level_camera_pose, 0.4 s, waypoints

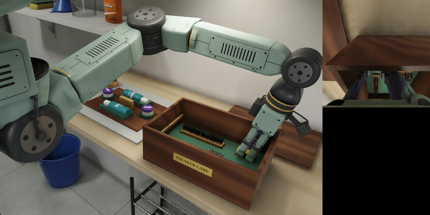R 238 415 524, -21 97 14, -56 0 -83, 20. Base. Camera 462, 1 49 87, 100 -3 0
R560604381479597514444500417020 B500500500

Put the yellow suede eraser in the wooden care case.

R559604381479597514444500417035
